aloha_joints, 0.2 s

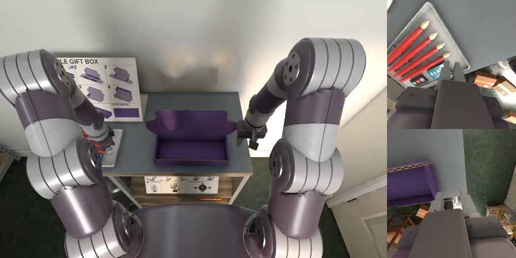R joints 3 36 -6 127 2 22 -4, 401 -203 117, 0 1 -100, 0 -100 -1, 40. L joints 23 41 1 120 -35 12 -34, 404 361 76, 8 16 -98, -70 -69 -17, 11. Torso joints 705. Base. Head 0 55. Camera 15 1 770, 57 0 -82, 0 -100 0
[0.397, 0.713, 0.018, 2.101, -0.610, 0.204, -0.589, 0.12, 0.050, 0.628, -0.108, 2.225, 0.027, 0.391, -0.077, 0.43, 0.705, 0.000, 0.000, 0.000, 0.001, 0.960]

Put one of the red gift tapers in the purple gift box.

[0.550, 0.829, -0.080, 2.005, -0.408, 0.240, -1.192, 0.18, 0.049, 0.629, -0.108, 2.225, 0.025, 0.390, -0.075, 0.43, 0.705, 0.000, 0.000, 0.000, 0.001, 0.962]
